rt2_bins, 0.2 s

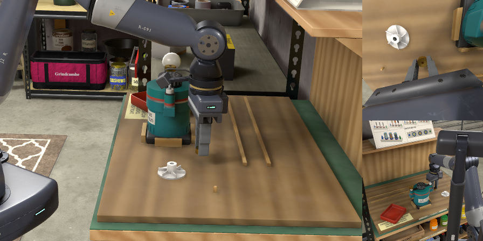R 489 250 52, -1 0 -100, -68 73 1, 24. Camera 1040 -715 525, -50 79 -35, 84 54 3

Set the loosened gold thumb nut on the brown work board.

0 128 128 117 128 128 128 222
